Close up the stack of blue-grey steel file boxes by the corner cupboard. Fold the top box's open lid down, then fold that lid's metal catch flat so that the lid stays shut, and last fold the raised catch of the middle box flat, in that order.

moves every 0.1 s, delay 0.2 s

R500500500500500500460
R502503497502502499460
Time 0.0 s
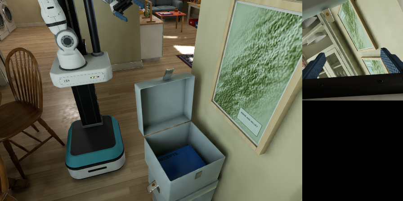C536 R479550497570530435571460558110e366483501

R505508492506505497460
R510515484512510495500
R513522478517515493460
R516528473520518492460
R518531471522520491460
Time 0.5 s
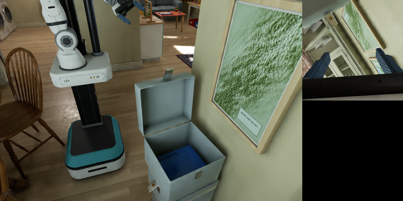C536 R481554493565534432573450546087e369483503

R518532469522521490460
R518532469522521489460
R518533469523521489462
R518533470523521489500
R519533470522521488500
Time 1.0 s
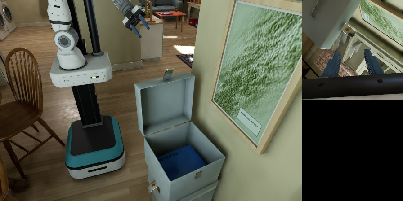C536 R491572476545553429568428490037e392483509

R519533470522521488500
R517531471521519489500
R515527474519517489500
R512521480514513491500
R508515487510509494500
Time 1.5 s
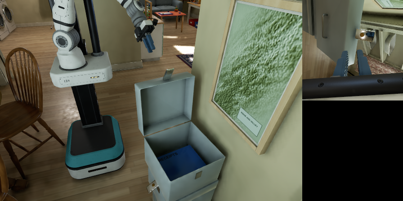C536 R499587462534569437544429446017e406486506

R504508493505505497500
R501503498502502499500
hold
hold
hold
